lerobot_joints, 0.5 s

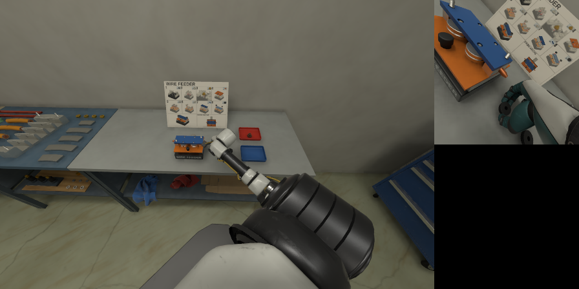R joints 5 29 94 12 -65 29, 468 -438 16, 0 0 -100, 91 -41 0, 22, tips 15 29 124, 23 66 125, 6 67 125, -10 40 64, -21 39 58. Torso joints 432. Base. Head -43 47. Camera 51 -59 675, 50 -46 -73, -68 -74 0
{"j1.pos": 4.5, "j2.pos": 29.0, "j3.pos": 94.0, "j4.pos": 11.9, "j5.pos": -64.6, "j6.pos": 29.1, "grip.pos": 23, "thumb_x.pos": 15.2, "thumb_y.pos": 29.1, "thumb_z.pos": 123.7, "index_x.pos": 23.4, "index_y.pos": 66.4, "index_z.pos": 124.9, "middle_x.pos": 5.9, "middle_y.pos": 66.6, "middle_z.pos": 125.0, "ring_x.pos": -10.0, "ring_y.pos": 40.5, "ring_z.pos": 64.0, "little_x.pos": -21.2, "little_y.pos": 39.0, "little_z.pos": 57.7, "t1.pos": 432.1, "forward.pos": 0.0, "left.pos": 0.0, "turn_left.pos": 0.0, "pan.pos": -42.6, "tilt.pos": 47.0}

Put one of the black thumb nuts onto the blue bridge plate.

{"j1.pos": 5.7, "j2.pos": 32.7, "j3.pos": 100.9, "j4.pos": 15.4, "j5.pos": -72.2, "j6.pos": 30.2, "grip.pos": 8, "thumb_x.pos": 16.2, "thumb_y.pos": 43.4, "thumb_z.pos": 119.8, "index_x.pos": 23.0, "index_y.pos": 57.6, "index_z.pos": 123.2, "middle_x.pos": 6.3, "middle_y.pos": 59.0, "middle_z.pos": 122.2, "ring_x.pos": -9.9, "ring_y.pos": 40.5, "ring_z.pos": 59.7, "little_x.pos": -20.3, "little_y.pos": 39.7, "little_z.pos": 53.9, "t1.pos": 432.1, "forward.pos": -0.1, "left.pos": 0.1, "turn_left.pos": 0.0, "pan.pos": -42.6, "tilt.pos": 47.0}
